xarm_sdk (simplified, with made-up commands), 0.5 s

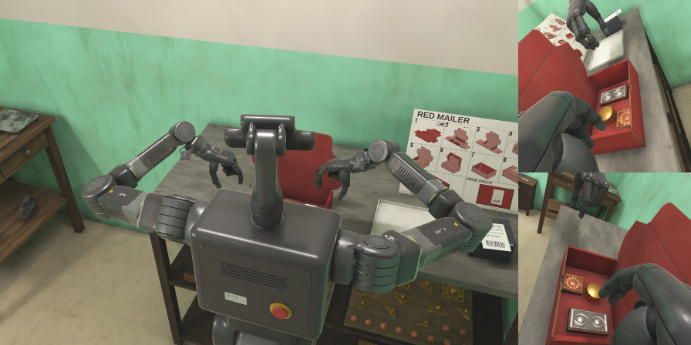R 462 -42 1008, -15 21 -97, 34 93 15, 62, tips 15 8 125, 24 85 125, 6 85 126, -10 41 66, -22 39 59. L 418 276 994, -2 -20 -98, -34 92 -18, 36, tips 15 -11 125, 15 -82 125, 6 -43 74, -10 -40 66, -21 -39 59. Base. Camera -693 -244 1944, 75 28 -60, 33 -94 -3
right.set_servo_cartesian([461.7, -42.5, 1008.4, 170.9, -12.1, 161.6])
right.set_gripper_position(549)
right.move_thumb(15.0, 8.1, 124.5)
right.move_index(23.6, 84.8, 125.4)
right.move_middle(5.8, 85.4, 125.5)
right.move_ring(-9.8, 40.6, 65.6)
right.move_little(-21.6, 39.4, 58.8)
left.set_servo_cartesian([417.9, 276.3, 994.3, -169.8, -4.9, -160.6])
left.set_gripper_position(322)
left.move_thumb(15.4, -11.4, 124.7)
left.move_index(14.9, -82.0, 125.4)
left.move_middle(6.4, -43.5, 73.9)
left.move_ring(-10.0, -40.2, 66.0)
left.move_little(-21.3, -39.0, 59.2)
base.move(0.0, 0.0, 0.0)

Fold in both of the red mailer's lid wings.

right.set_servo_cartesian([457.6, -62.1, 1012.7, 170.0, -14.8, 159.8])
right.move_thumb(15.1, 8.2, 124.5)
right.move_index(23.6, 85.5, 125.3)
right.move_middle(5.8, 85.6, 125.5)
right.move_ring(-9.8, 40.7, 65.7)
right.move_little(-20.6, 39.4, 59.7)
left.set_servo_cartesian([418.2, 276.5, 994.1, -169.8, -4.9, -160.7])
left.set_gripper_position(318)
left.move_thumb(15.4, -11.5, 124.8)
left.move_index(14.8, -82.1, 125.4)
left.move_middle(6.4, -43.8, 73.4)
left.move_ring(-10.1, -40.4, 66.2)
left.move_little(-21.0, -39.6, 58.5)
base.move(-0.1, 0.1, 0.0)
